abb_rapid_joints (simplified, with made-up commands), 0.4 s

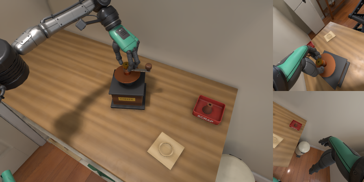R joints 105 57 -57 124 -101 104 -119, 442 -170 1131, 0 0 -100, 100 0 0, 96, tips 15 -12 123, 21 106 124, 4 106 125, -13 107 122, -28 104 102. L joints 118 54 -107 55 136 -91 -83, 566 369 1014, 0 1 -100, -10 99 1, 33, tips 16 -23 124, 24 -71 125, 7 -71 125, -10 -42 58, -22 -41 52. Torso joints 212. Base. Camera 270 3 1429, 43 46 -78, 70 -71 -3
T_ROB_R: MoveAbsJ [104.7,56.7,-57.1,124.1,-101.2,103.6,-118.9], v10, fine, tool0;
T_ROB_R: g_MoveTo 96.0;
T_ROB_R: Set_thumb [14.9,-12.0,123.1];
T_ROB_R: Set_index [21.1,105.6,124.2];
T_ROB_R: Set_middle [3.9,106.3,125.3];
T_ROB_R: Set_ring [-12.5,106.7,121.6];
T_ROB_R: Set_little [-28.1,104.4,102.2];
T_ROB_L: MoveAbsJ [117.9,54.0,-107.1,54.9,135.9,-90.6,-82.9], v10, fine, tool0;
T_ROB_L: g_MoveTo 33.1;
T_ROB_L: Set_thumb [15.9,-22.8,124.3];
T_ROB_L: Set_index [24.4,-70.9,125.5];
T_ROB_L: Set_middle [6.9,-70.9,125.4];
T_ROB_L: Set_ring [-9.8,-41.9,57.8];
T_ROB_L: Set_little [-21.8,-40.8,52.4];
Set_torso [211.6];
Set_base [0.0,0.0,0.0];

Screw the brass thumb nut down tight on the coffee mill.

T_ROB_R: MoveAbsJ [103.9,57.0,-57.6,124.3,-101.8,103.0,-118.9], v10, fine, tool0;
T_ROB_L: MoveAbsJ [128.6,71.7,-114.0,87.6,112.0,-60.1,-22.9], v400, fine, tool0;
T_ROB_L: g_MoveTo 35.6;
T_ROB_L: Set_thumb [15.6,-21.1,124.3];
T_ROB_L: Set_index [24.2,-72.1,125.5];
T_ROB_L: Set_middle [6.9,-71.6,125.4];
T_ROB_L: Set_ring [-9.8,-40.1,65.3];
T_ROB_L: Set_little [-20.8,-39.5,59.6];
Set_torso [215.8];
Set_base [-0.1,0.2,0.0];
